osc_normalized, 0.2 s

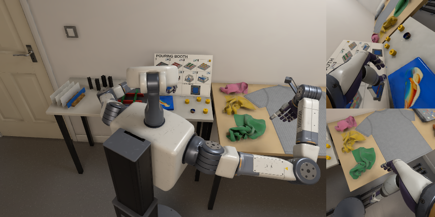R 541 -393 1074, -24 49 -84, 85 -31 -42, 96, tips 15 -12 123, 21 106 124, 4 106 125, -13 107 122, -28 104 102. L 681 288 886, 33 -1 -95, -58 79 -21, 22, tips 15 -28 124, 24 -64 125, 7 -65 125, -10 -40 66, -21 -39 60. Base. Camera -468 -365 1846, 65 40 -65, 53 -85 -1

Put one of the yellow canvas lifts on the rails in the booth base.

[0.000, 0.000, 0.000, 0.000, 0.000, 0.000, -1.00, 0.000, 0.000, 0.000, 0.000, 0.000, 0.000, 0.000, 0.000, 0.000, 0.000, 0.000, 0.000, 0.000, 0.000, 0.000, 0.000, 0.000, 0.000, 0.000, 0.000, 0.000, 0.54, 0.000, 0.000, 0.000, 0.000, 0.000, 0.000, 0.000, 0.000, 0.000, 0.000, 0.000, 0.000, 0.000, 0.000, 0.000, 0.138, -0.270, 0.034]
